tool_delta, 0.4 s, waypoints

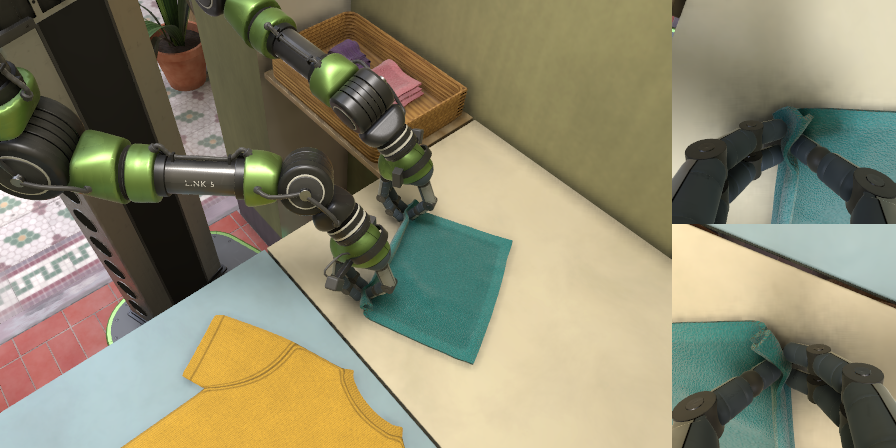R 44 754 443, 9 99 -5, -90 10 43, 1, tips 0 -10 144, 12 8 147, -12 7 147. L 122 754 604, 9 99 -5, 90 -10 -42, 1, tips 0 12 144, 12 -6 146, -12 -6 146. Base. Camera 776, 0 79 61, 100 0 0

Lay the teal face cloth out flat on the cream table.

R500502500500500500509t500492501i500508500m500509500 L500498500500500500509t500506501i500490501m500489501 B500500500
